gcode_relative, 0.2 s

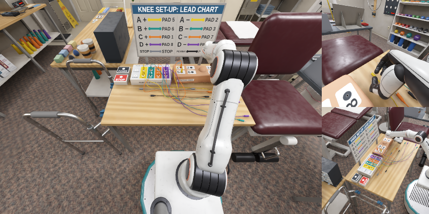R 624 -311 46, 21 -39 -90, -88 -48 1, 2, tips 24 50 154, 25 84 157, 9 61 105, -14 57 94, -31 56 84. Base. Head 0 54. Camera 15 156 625, 58 0 -81, 0 -100 0

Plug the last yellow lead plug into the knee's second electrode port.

G91 G1 X-0.6 Y4.5 Z-0.8 A-0.1 B-0.6 C-8.0 S2.1
